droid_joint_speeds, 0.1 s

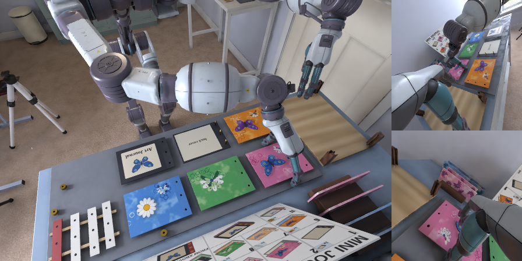R joints 119 -7 -86 56 49 -73 65, 911 283 822, 0 0 -100, 100 4 0, 93, tips 21 -11 153, 30 52 80, 6 152 151. L joints 104 76 -55 93 103 -71 -29, 732 490 941, -1 0 -100, -72 69 0, 119, tips 22 14 152, 30 -130 154, 6 -130 154. Torso joints 289. Base. Camera 1129 -100 1449, -56 23 -80, 41 91 -3

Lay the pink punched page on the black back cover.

[0.00, 0.00, 0.00, 0.00, 0.00, 0.00, 0.00, 0.23, -0.011, 0.005, 0.005, 0.000, 0.000, 0.000, 0.000, 0.000, 0.000, 0.00, 0.00, 0.00, 0.00, 0.00, 0.00, 0.00, 0.00, 0.000, 0.000, 0.000, 0.000, 0.000, 0.000, 0.000, 0.000, 0.000, 0.000, 0.000, 0.000, 0.00]
